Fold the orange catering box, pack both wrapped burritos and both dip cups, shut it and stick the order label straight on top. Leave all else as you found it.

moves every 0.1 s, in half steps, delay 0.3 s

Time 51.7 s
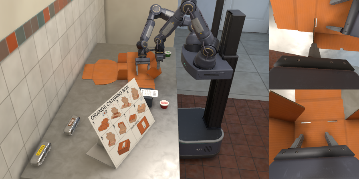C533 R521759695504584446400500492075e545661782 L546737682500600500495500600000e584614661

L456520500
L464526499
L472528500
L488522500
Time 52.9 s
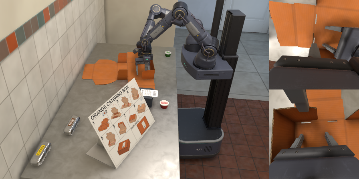C533 R521759695504584446400500492075e545661782 L524739682501600500495500600000e573623662

L405488489
L405494489
L407498489
L407500487
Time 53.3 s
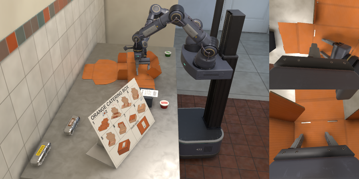C533 R521759695504584446400500492075e545661782 L506733681500600500495500600000e567629662

L417500490
L430500492
L436502493
L450516495
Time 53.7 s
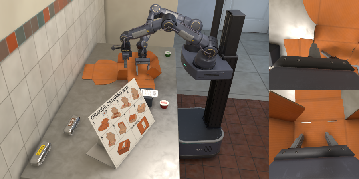C533 R521759695504584446400500492075e545661782 L485733678500600500496500600000e557644664

L466530499
L476540501
L490552503
L499560504
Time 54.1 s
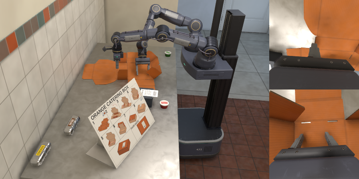C533 R521759695504584446400500492075e545661782 L472735677500600500495500600000e549665668

L502538502
L502514500500500502500
hold
hold
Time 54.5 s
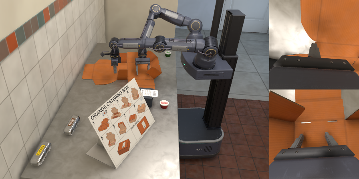C533 R521759695504584446400500492075e545661782 L469746677500600500496500600000e547684671

L512494502
L524490503
L532478502500500500500
L534472503
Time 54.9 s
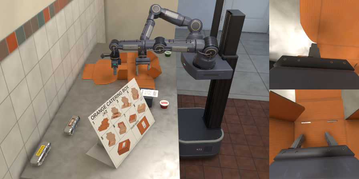C533 R521759695504584446400500492075e545661782 L468748677499600500496500600000e547685671

L540468505
L550468507
L558474506
L564478507
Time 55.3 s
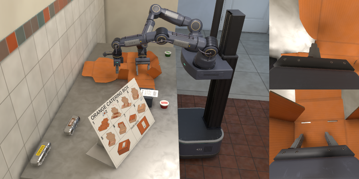C533 R521759695504584446400500492075e545661782 L473744678498600500495500600000e549665667

L566488505
L566496507
L566506507
L564516507
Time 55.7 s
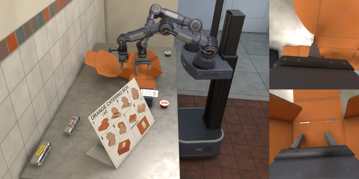C533 R521759695504584446400500492075e545661782 L483737679498600500495500600000e555647665

L560524506
L554530503
L542536504
L532540502
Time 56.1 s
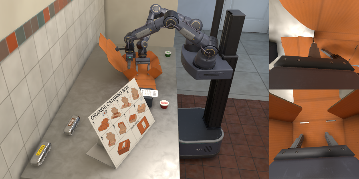C533 R521759695504584446400500492075e545661782 L495736680498600500495500600000e561636663

L518536500
L504526499
hold
R506514503 L494520499
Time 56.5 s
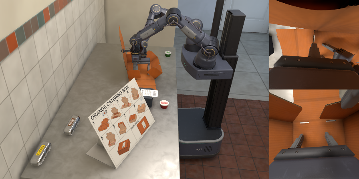C533 R521759695504584446400500492075e545661782 L505740681500600500495500600000e564633663

hold
R504492517508500499500
R500460540518502500500
R495428552524502503500
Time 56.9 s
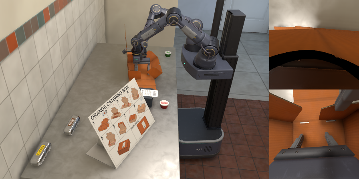C533 R521759695504584446400500492075e545661782 L507741682500600500495500600000e564633663

R498416556526502504500
R502422561526504502500
R509428568526504502500
R520438577526502502500
